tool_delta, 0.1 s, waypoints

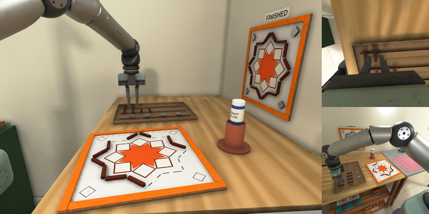R -125 205 776, 0 100 0, 99 0 15, 24. Base. Camera 1024, 0 29 96, 100 1 0

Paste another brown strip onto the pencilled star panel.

R500500514500500498500 B500500500
